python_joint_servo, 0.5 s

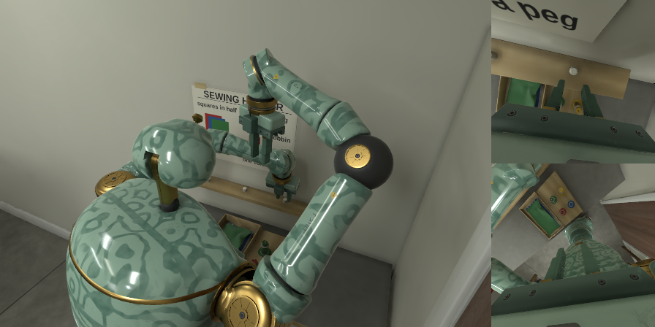R joints 146 14 -87 89 -88 130 -137, 316 -19 1354, 0 0 -100, -13 -99 0, 30. L joints 102 16 -104 82 106 -93 114, 578 78 1020, 32 11 -94, 30 -95 -1, 32. Torso joints 358. Base. Camera -196 -446 1749, 62 58 -53, 68 -73 1
right.servo_j([2.540, 0.243, -1.526, 1.548, -1.535, 2.263, -2.395])
right.gripper.move(0.030)
left.servo_j([1.788, 0.277, -1.810, 1.436, 1.841, -1.617, 1.987])
left.gripper.move(0.032)
torso.move(0.358)
base.move(0.000, 0.000, 0.000)

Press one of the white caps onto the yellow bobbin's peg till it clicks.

left.servo_j([1.748, 0.263, -1.805, 1.339, 1.806, -1.589, 1.918])
